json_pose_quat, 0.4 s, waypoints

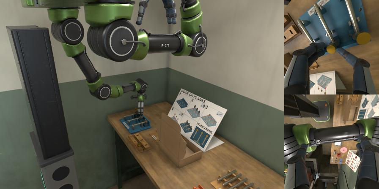R 262 -219 1630, 0 0 -100, 100 0 0, 126, tips 0 -75 146, 12 74 147, -12 74 147. L 580 300 947, -15 -18 -97, 64 73 -24, 33, tips 0 25 145, 12 -25 147, -12 -25 147. Base. Camera -189 -737 1642, 55 74 -39, 80 -60 0
{"right": {"position": [0.262, -0.219, 1.630], "rotation": [0.000, -0.707, -0.707, 0.000], "gripper": 0.126, "thumb": [0.000, -0.075, 0.146], "index": [0.012, 0.074, 0.147], "middle": [-0.012, 0.074, 0.147]}, "left": {"position": [0.580, 0.300, 0.947], "rotation": [0.041, -0.347, -0.930, 0.112], "gripper": 0.033, "thumb": [0.000, 0.025, 0.145], "index": [0.012, -0.025, 0.147], "middle": [-0.012, -0.025, 0.147]}, "base": [0.000, 0.000, 0.000]}

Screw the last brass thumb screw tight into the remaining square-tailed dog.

{"right": {"position": [0.261, -0.219, 1.630], "rotation": [0.000, -0.707, -0.707, -0.001]}, "left": {"position": [0.562, 0.280, 0.994], "rotation": [0.065, -0.093, -0.990, 0.089], "thumb": [0.000, 0.024, 0.145], "middle": [-0.012, -0.025, 0.146]}, "base": [0.000, 0.000, 0.001]}
